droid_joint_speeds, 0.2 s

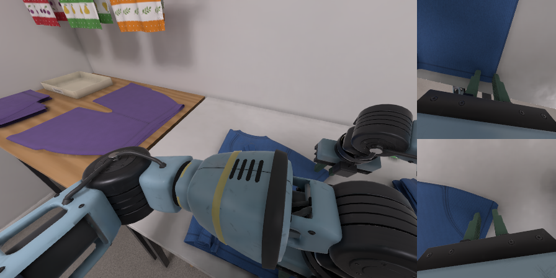R joints 131 63 -96 118 -110 84 -103, 538 -337 812, 34 -16 -93, -38 -93 2, 26. L joints 116 -16 -82 99 82 -102 92, 301 -154 802, 0 0 -100, -38 -93 0, 27. Torso joints 266. Base. Head 0 40. Camera 241 0 1176, 77 0 -64, 0 -100 0

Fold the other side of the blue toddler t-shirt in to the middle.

[-0.04, 0.00, -0.01, 0.01, -0.04, -0.03, 0.02, 0.76, -0.03, 0.01, -0.04, 0.00, -0.04, 0.03, -0.01, 0.75, 0.000, 0.000, 0.000, 0.00, 0.00, 0.00]
